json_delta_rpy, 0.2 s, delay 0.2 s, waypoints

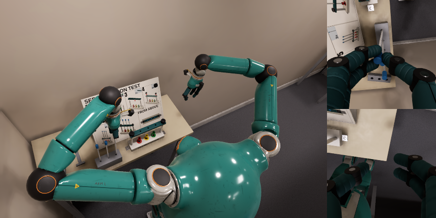R 419 -121 1099, 0 0 -100, 34 -94 0, 34, tips 0 -26 145, 12 25 147, -12 25 146. L 298 314 1132, 0 -1 -100, -100 4 0, 0, tips 0 8 146, 12 -8 147, -12 -11 147. Base. Camera -137 381 1888, 52 -33 -79, -37 -92 14

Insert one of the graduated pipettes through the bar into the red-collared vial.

{"right": {"position": {"x": 0.4, "y": -0.3, "z": -2.2}, "rotation": {"roll": 0.1, "pitch": 0.5, "yaw": 0.4}, "thumb": {"thumb_x": 0.0, "thumb_y": 0.1, "thumb_z": 0.0}, "index": {"index_x": 0.0, "index_y": 0.2, "index_z": 0.0}, "middle": {"middle_x": 0.0, "middle_y": 0.1, "middle_z": -0.1}}, "left": {"position": {"x": 18.6, "y": -50.7, "z": 86.0}, "rotation": {"roll": 0.2, "pitch": 0.4, "yaw": 5.2}, "thumb": {"thumb_x": 0.0, "thumb_y": -6.0, "thumb_z": -2.0}, "index": {"index_x": 0.0, "index_y": 4.0, "index_z": -2.0}, "middle": {"middle_x": 0.0, "middle_y": 4.8, "middle_z": -1.8}}, "base": {"forward": -0.2, "left": -0.1, "turn_left": 0.0}}
